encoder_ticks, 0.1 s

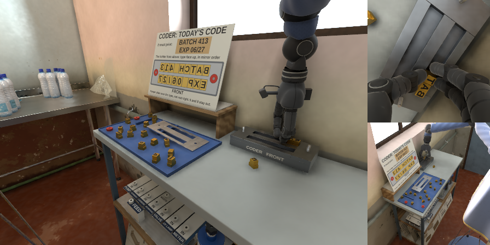R joints 104 44 -116 85 -68 8 97, 893 -389 63, 12 3 -99, 82 56 12, 7, tips 0 -15 175, 15 11 176, -15 20 179. Torso joints 637. Base. Camera 313 -606 320, 58 73 -36, 78 -63 -2
3229,2554,724,3018,1279,2136,3152,7,0,-15,175,15,11,176,-15,20,179,637,0,0,2048

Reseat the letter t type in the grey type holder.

3228,2552,723,3014,1278,2136,3151,14,0,-19,175,15,13,176,-15,22,179,637,0,0,2048
